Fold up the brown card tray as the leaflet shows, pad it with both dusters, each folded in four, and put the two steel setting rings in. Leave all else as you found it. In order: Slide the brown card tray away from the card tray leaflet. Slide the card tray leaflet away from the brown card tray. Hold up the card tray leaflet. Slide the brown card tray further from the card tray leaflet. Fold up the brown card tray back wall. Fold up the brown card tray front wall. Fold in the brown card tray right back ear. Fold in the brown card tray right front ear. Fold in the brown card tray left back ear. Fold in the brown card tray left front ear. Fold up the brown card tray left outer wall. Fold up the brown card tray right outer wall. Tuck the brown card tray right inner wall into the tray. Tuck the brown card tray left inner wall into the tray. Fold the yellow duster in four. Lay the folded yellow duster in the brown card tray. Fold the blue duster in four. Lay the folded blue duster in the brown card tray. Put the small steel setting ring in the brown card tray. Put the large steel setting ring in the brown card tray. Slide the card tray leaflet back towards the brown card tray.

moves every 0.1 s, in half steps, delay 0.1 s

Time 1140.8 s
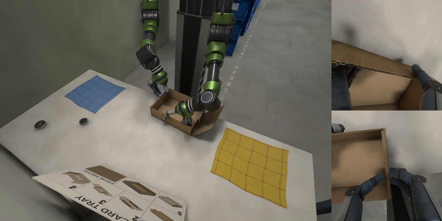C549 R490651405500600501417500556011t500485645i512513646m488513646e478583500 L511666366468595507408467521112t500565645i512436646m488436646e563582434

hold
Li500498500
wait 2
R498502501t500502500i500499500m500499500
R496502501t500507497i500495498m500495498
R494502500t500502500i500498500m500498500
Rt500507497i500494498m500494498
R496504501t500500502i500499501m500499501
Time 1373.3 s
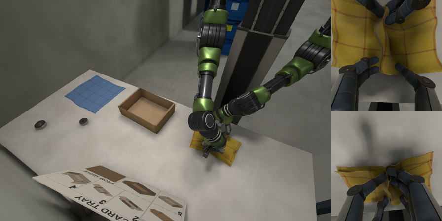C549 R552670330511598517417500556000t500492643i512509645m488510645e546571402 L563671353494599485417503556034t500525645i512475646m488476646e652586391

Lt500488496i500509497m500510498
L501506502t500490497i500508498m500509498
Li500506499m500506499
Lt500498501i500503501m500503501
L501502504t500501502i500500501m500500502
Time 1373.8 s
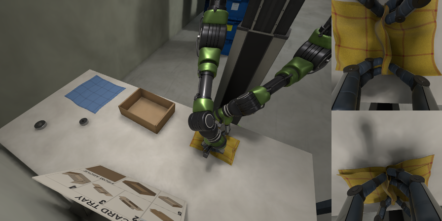C549 R552670330511598517417500556000t500492643i512509645m488510645e546571403 L563671353494599485417504556009t500511641i512485644m488486643e652586391

Li500501501m500500502
Lt500501501i500500501m500499502
Li500501500m500500501
L501504504t500499500i500502500m500501501
Lt500498500
Lt500494498i500505499m500505500
Lt500492497i500507498m500506499
L499504504t500492497m500506499
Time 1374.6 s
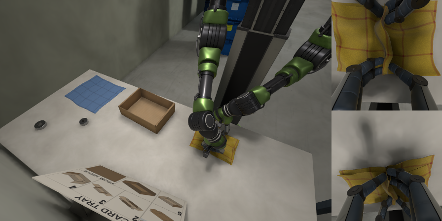C549 R552670330511598517417500556000t500492643i512509645m488510645e546571403 L563671353494599485417504556006t500511643i512487645m488489644e652586391

Li500506498
Lt500494498i500506498m500505499
hold
Lt500494498m500506499
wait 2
R498486501 L503490501501500502500t500493497
R496474501498500501500 L504476501i500506498
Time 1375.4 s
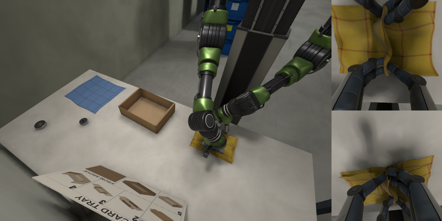C549 R552670330511598517417500556000t500492643i512509645m488510645e546572403 L563671353494599485417504556002t500509643i512490645m488490644e652586391

R494462502 L504462499501500504500
R495458504497500503500 L504456499t500497499i500503499m500503499
R494456502 L503454497499500504500t500500501i500501500m500501500
R496456501497500503500 L503452497
R496454499 L501452497t500499500
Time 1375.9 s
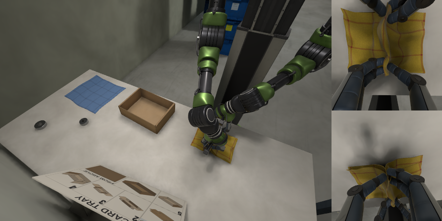C549 R550662330510598515417500556000t500492643i512508645m488510645e548576410 L563663353491599485417501556003t500509644i512490645m488490645e655586393

R494456500498500501500 L499452498501500502500m500502500
R493454498498500501500 L499452498t500498499
R493452498 L499450496499500503500
R494450500498500501500 L497450497
R493450498 L497450497
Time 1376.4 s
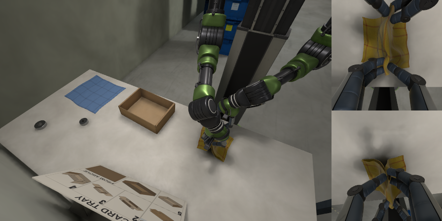C549 R549652329509599514417500556000t500492643i512508645m488510645e548577413 L563652352490598485417500556003t500509644i512490645m488490646e657585394

R493450498 L497450497
R492450496499500503500 L496448495498500501500
R492448496 L494448495
R492448496 L494446495
R492446494 L494446494498500501500
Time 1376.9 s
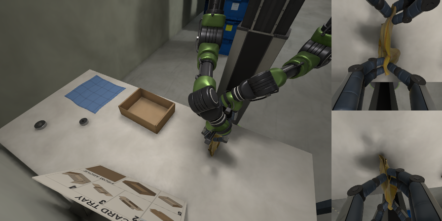C549 R547642328508599513417500556000t500492643i512508645m488510645e548578415 L562641350489598484417500556003t500509644i512490645m488490646e656585394

R492446494498500501500 L494446494
R492444494 L493444492
R490442495 L491444492
R490442495 L491442492498500501500
R489444493 L492446494
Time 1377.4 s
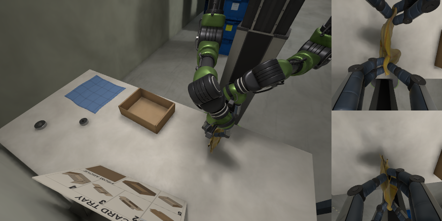C549 R545631326508599512417500556000t500492643i512508645m488510645e548577414 L561631349489598483417500556003t500509644i512490645m488490646e654586393

R494462495 L492462496
R497480499 L496480499
hold
hold
hold
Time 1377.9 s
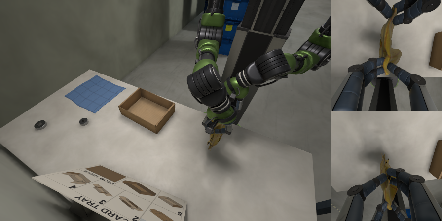C549 R544624325508599512417500556000t500492643i512508645m488510645e547577412 L559623347489598483417500556003t500509644i512490645m488490646e652586392

R501498502498500501500
hold
hold
L501500504
hold
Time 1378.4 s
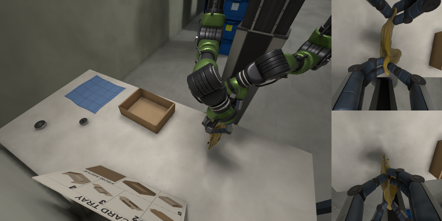C549 R544623325508599511417500556000t500492643i512508645m488510645e547577412 L559623347489598483417500556003t500509644i512490645m488490646e652586392

hold
hold
R501494502 L501492504
R501486502499500503500 L501486504504500499500
R500482500 L501480504
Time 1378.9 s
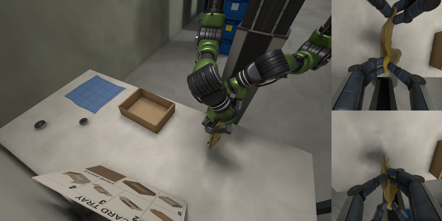C549 R544623325508599511417500556000t500492643i512508645m488510645e547577412 L559623348489598483417500556003t500509644i512490645m488490646e652586392

R500480500 L503480501506500498500
R500486500498500501500
L501492502
hold
hold
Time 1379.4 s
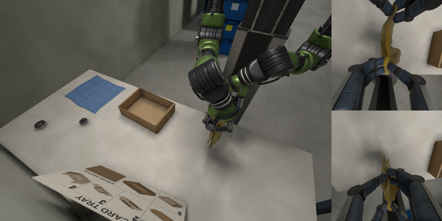C549 R544620325507599510417500556000t500492643i512508645m488510645e547577412 L559620348490598486417499556003t500509644i512490645m488490646e651586391

hold
hold
B500496500
B500489500
B500480500
B500472500
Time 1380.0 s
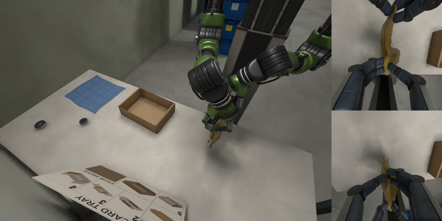C549 R542620326506599510417500556000t500492643i512508645m488510645e543577415 L558620349489598486417499556003t500509644i512490645m488490646e647586393

Lt500496499i500503499m500503499 B500463499
Li500504499m500504499 B500456499
L499500504499500498500t500494497i500505498m500505498 B500449499
Lt500492497i500507498m500506498 B500443500
Lt500491496m500508497 B500438500
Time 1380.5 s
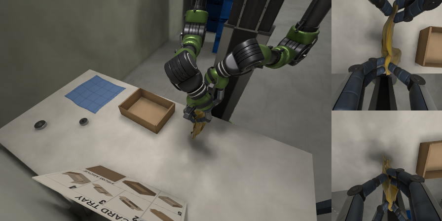C549 R523620339507599510417500556000t500492643i512508645m488510645e524577429 L539620362490598486418500557002t500509644i512490646m488490646e627586407

L499498504i500508497 B500435499
B500432499
Lt500490496 B500430499
B500430499
B501431499
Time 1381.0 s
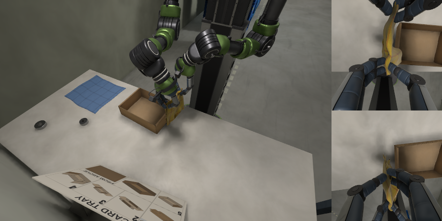C549 R494620360507599510417500556000t500492643i512508645m488510645e494577449 L509620382490598486418500557002t500509644i512490646m488490646e597586427

B501433500
Li500508497m500509497 B500436500
B500441499
B500446499
B500453499
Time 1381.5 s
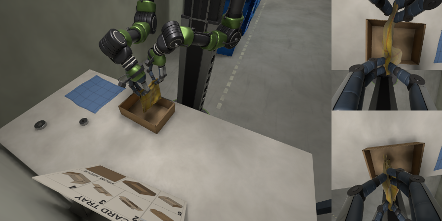C549 R465620379507599510418500557000t500492643i512508645m488510645e467577468 L481620402490598486418500557002t500509644i512490646m488491646e570586445

B500460500
B500468500
B500476500
B500485499
hold
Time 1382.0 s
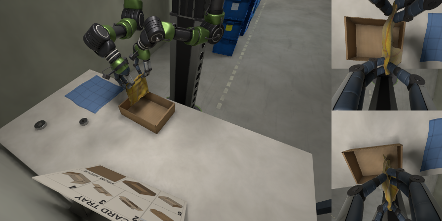C549 R450620390507599510418500557000t500492643i512508645m488510645e454577477 L466620412490598486418500557002t500509644i512490646m488491646e558586454

hold
hold
B500500500
hold
hold
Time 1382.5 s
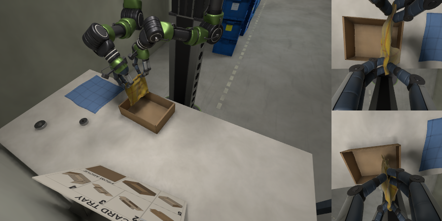C549 R451620390507599510418500557000t500492643i512508645m488510645e454577477 L467620412490598486418500557002t500509644i512490646m488491646e557586454

hold
hold
hold
hold
hold
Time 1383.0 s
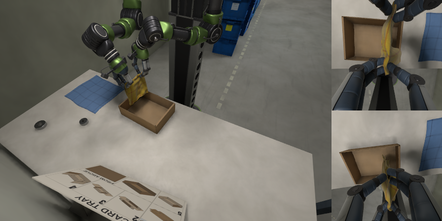C549 R450620390507599510418500557000t500492643i512508645m488510645e454577477 L466620413490598486418500557002t500509644i512490646m488491646e557586454

hold
hold
hold
hold
hold
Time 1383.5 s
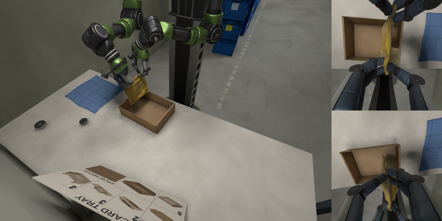C549 R450620390507599510418500557000t500492643i512508645m488510645e454577477 L466620413490598486418500557002t500509644i512490646m488491646e557586454

R506498498 L506498498
R510498493 L510498493
R517498486 L515498487
R519498486 L517498486500498500500
R519498486 L519498486
R515498487500498500500 L515500489t500494497i500506498m500506498
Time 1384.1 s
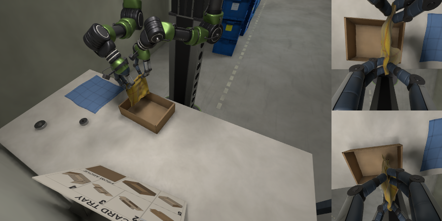C549 R452620388507599510418500557000t500492643i512508645m488510645e455576476 L468620410490598486418500557002t500509644i512490646m488491646e558586455

R510498493 L510500493t500497499i500503499m500503499
hold
R503500501
hold
hold
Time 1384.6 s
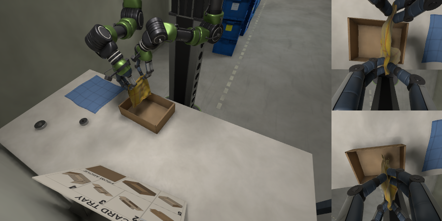C549 R455620386507599510417500556000t500492643i512508645m488510645e455575474 L470620409490599486418500557002t500509645i512490646m488490646e558586455

R501502502 L501500502
R501512502e499512498 L501512502e500514500
R501530502e499530498 L501530502e500532500
R501548502e499546498 L501548502e500546500
R499558503e499552498 L501558502e500552500
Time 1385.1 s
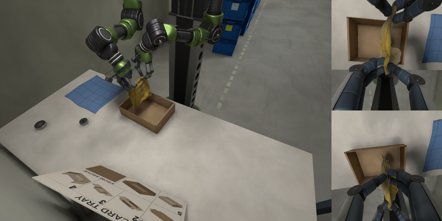C549 R455624386507599510417500556000t500492643i512508645m488510645e455580474 L470624409490598486417500557002t500509645i512490646m488490646e558590455

R499558503e499552498 L501558502e500552500
R501554502e499552498 L501554504e500552500
R501540502e499550498 L501540504e497552499
Re499534496 L501522504e497536499
R501506502
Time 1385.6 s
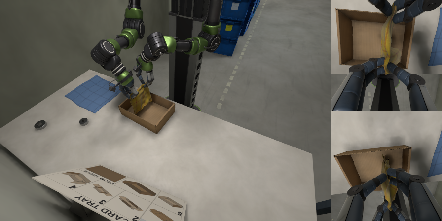C549 R455635386507599510417500556000t500492643i512508645m488510645e455589474 L470635409490599486417500557002t500509645i512490646m488490646e558599455

hold
hold
hold
hold
R487500511 L487502511
R473502519 L473504521
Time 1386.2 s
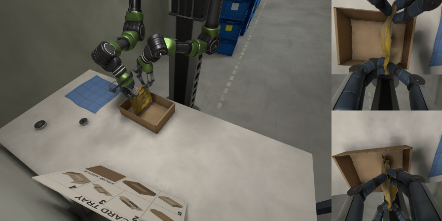C549 R455636386507599510417500556000t500492643i512508645m488510645e455591474 L470636409490599486417500557002t500509645i512490646m488490646e558601455

R466506525500502500500 L466506525
R468510525 L470508524
R476510518 L478510517
R487512511 L487514512501500502500
R499516503501500504500 L499516504502498506500
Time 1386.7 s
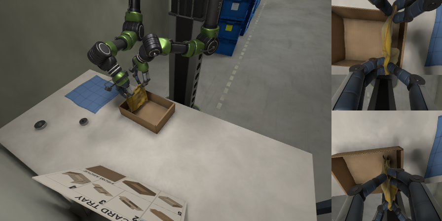C549 R448638390507599510418500557000t500492643i512508645m488510645e453592477 L463638413490599486417500556002t500509645i512490646m488490646e556601454

R508518498504500507500 L508518498504498507500
R515522493507500508500 L517522493505500509500
R521526487507500510500 L521526487507500508500
R524528484506500511500 L525530486507500510500
R527530481506500511500 L528530483507500510500
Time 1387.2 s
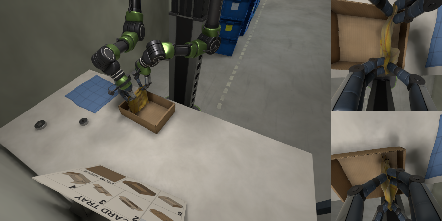C549 R451643389501599514418493557000t500492643i512508645m488510645e455591475 L466643411484598490417493556002t500509645i512490646m488490646e559601456

R529532480506500511500 L532532482506500511500
R533534479507500510500 L533534479506500513500
R536536476508500512500 L537538478508500512500
R538538475508500512500 L538540475508500512500
R538536475508500512500m500492497 L538538475508500512500
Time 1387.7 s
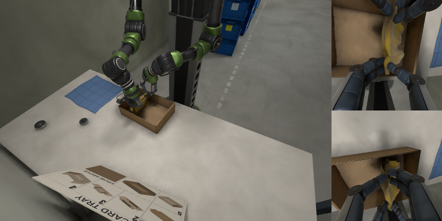C549 R458651384492598520419482556000t500492643i512508645m488510646e459588468 L473651406475597495419482555002t500509645i512490646m488490646e562601460

R535536476508500512500 L537536478508500512500
R533532479506500511500 L533532479507500510500
R530528482503500510500 L528530483504500507500
R526526483502500508500 L525528486504500505500
R522524485504500505500 L523526486504500505500
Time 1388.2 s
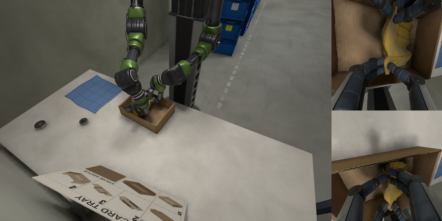C549 R465659379485596525421473555000t500492643i512508645m488510646e463582459 L480658402468595500420473554002t500509645i512490646m488490646e561601462

R520524485504500505500 L523524486504500505500
R519522488504500505500 L521524487504500505500
R520520490502500506500 L520522490504500505500
R516516491502500506500 L516518491504500505500
R511510494 L511512496
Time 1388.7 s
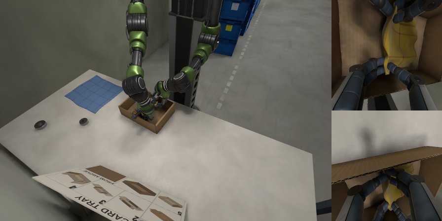C549 R469664376481594528422468554000t500492643i512508645m488510646e465575451 L485664398464593503422468553002t500509645i512490646m488490646e560601462

hold
hold
hold
R499498503499500498500 L501498502497500499500
R501496502497500497500 L503496501497500497500t500498499i500501499m500502499
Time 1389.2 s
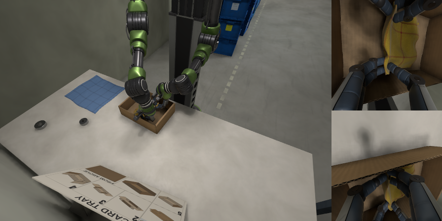C549 R470664375480594528422467554000t500492643i512508645m488510646e466573449 L485664398464593504422467553002t500509645i512490646m488490646e559601461

R502496499496500495500t500503499i500498499m500495498 L504496499496500495500t500503500i500498500m500498500
R504494501496500495500t500495502i500504501m500502500 L504496499496500495500t500506501i500496501m500495501
R506494498496500495500t500491503i500508502m500507501 L506494498496500495500t500509501i500493501m500492501
R506492500496500495500t500490503i500508502m500507501 L506492498496500495500t500506500i500495500m500495500
R508490498496500495500i500506501m500506501 L506490498t500504500i500496500m500496500
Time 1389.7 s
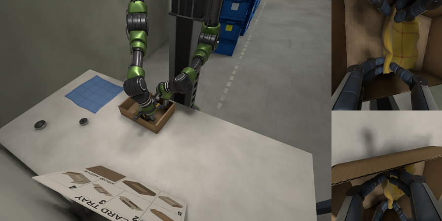C549 R471664375483595526421471554010t500486645i512513646m488514646e465574450 L486664397467594502421471554015t500516645i512485647m488485647e560601462

R510488497t500495500i500504500m500504500 L508488498497500497500t500503500i500497500m500497500
R511484494496500495500t500498500i500503500 L509484495496500495500
R511478494496500495500t500498500m500502500 L511478494496500495500t500502500i500498500m500498500
R510474497496500495500 L509474495496500495500
R506472500496500495500i500502500m500501500 L510472497496500495500t500501500i500498500m500498500
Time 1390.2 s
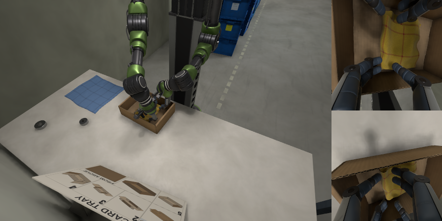C549 R473660373487596524420476555022t500480646i512519646m488519646e465576452 L488660396470595499420475555023t500520645i512481647m488481647e560601462

R504466501494500494500t500499500i500501500m500501500 L510468497496500493500m500499500
R501460502493500492500 L511462496493500492500
R497454505491500490500 L511454496493500490500
R495448506491500490500t500499500i500501500m500501500 L512448498492500488500t500501500i500499500m500499500
R494446506491500490500 L511446501492500488500
